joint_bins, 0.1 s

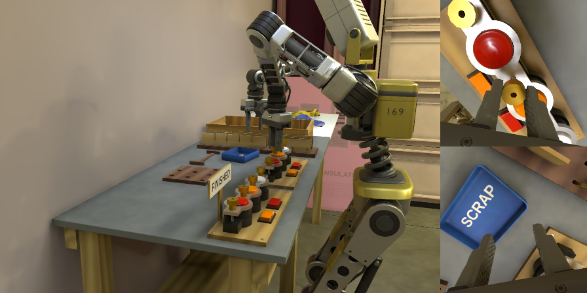R joints 115 53 -118 108 -78 79 101, 426 -247 127, 0 0 -100, -78 -63 0, 46. L joints 127 3 -121 117 -63 53 138, 298 -13 109, 0 0 -100, 70 -72 0, 26. Torso joints 410. Base. Camera 65 1339 417, 30 -93 -22, -95 -31 0

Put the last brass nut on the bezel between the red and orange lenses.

128 128 128 128 128 128 128 107 127 127 127 128 127 127 129 51 128 128 128 128
